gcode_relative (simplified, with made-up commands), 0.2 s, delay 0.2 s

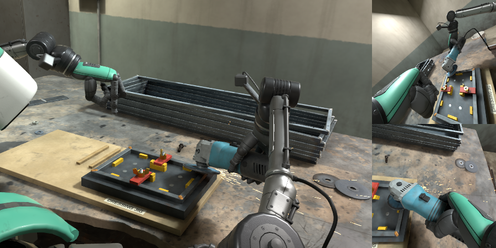R 663 -207 129, -35 38 -85, 89 -14 -43, 28, tips 22 29 122, 19 78 124, 4 65 124, -12 64 120, -27 68 109. L 583 112 215, 24 -24 -94, -69 64 -34, 0, tips 21 -44 80, 18 -45 124, 6 -44 74, -10 -40 66, -23 -38 60. Base. Camera 6 -509 500, 77 53 -35, 59 -80 7

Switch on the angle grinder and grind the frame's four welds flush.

T1 G91 G1 X-1.3 Y0.8 Z0.2 A0.0 B0.0 C0.0 S13.2
